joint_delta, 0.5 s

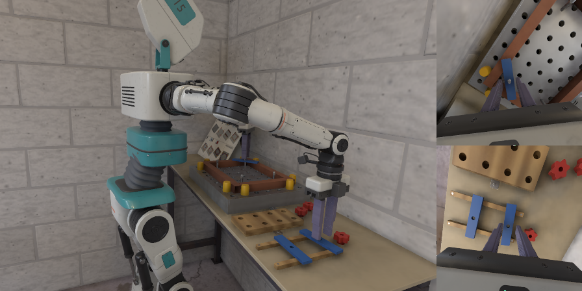R joints 81 99 -100 89 -88 71 81, 297 -618 41, 0 1 -100, 100 -3 0, 37. L joints 97 5 -104 74 101 -79 12, 493 -18 116, 0 -1 -100, -82 -57 0, 38. Torso joints 390. Base. Camera -353 -1058 424, 54 82 -19, 84 -54 3

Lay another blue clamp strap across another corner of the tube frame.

R484494481502496467511463 L560686476692511504767500 B500500500
